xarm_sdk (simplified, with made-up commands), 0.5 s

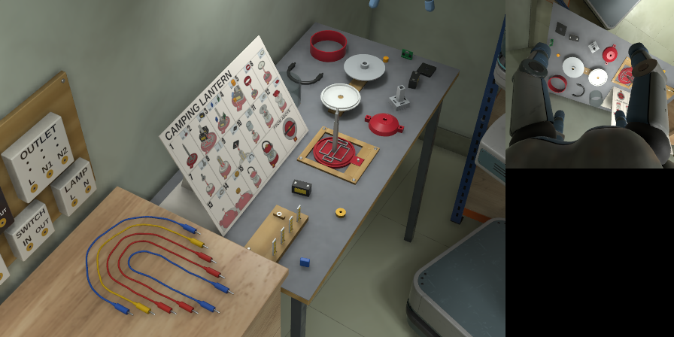R 489 155 361, 0 0 -100, 0 100 0, 160, tips 0 -93 158, 93 0 158, 0 93 158, -93 0 158. Base. Camera -547 1350 1370, 56 -39 -73, -60 -80 -3
arm.set_servo_cartesian([489.2, 155.4, 361.4, 180.0, 0.0, 180.0])
arm.set_gripper_position(850)
arm.move_thumb(0.0, -93.3, 157.6)
arm.move_index(93.1, 0.0, 157.6)
arm.move_middle(0.0, 93.1, 157.6)
arm.move_ring(-93.1, 0.0, 157.6)
base.move(0.0, 0.0, 0.0)

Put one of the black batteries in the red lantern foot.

arm.set_servo_cartesian([488.5, 157.2, 361.9, 180.0, 0.0, 180.0])
base.move(32.5, 4.1, 14.8)
